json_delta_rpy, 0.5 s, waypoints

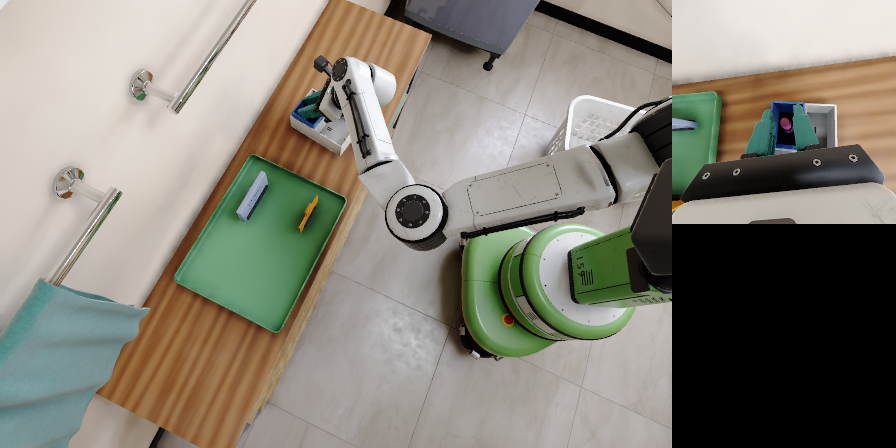R 883 -263 86, 66 -18 -73, -26 -97 0, 27. Base. Camera 800 310 937, -2 -31 -95, -99 -10 6

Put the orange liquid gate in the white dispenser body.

{"arm": {"position": {"x": -0.7, "y": 4.2, "z": 29.5}, "rotation": {"roll": 0.0, "pitch": 0.2, "yaw": 0.0}}, "base": {"forward": -0.1, "left": 0.1, "turn_left": 0.0}}
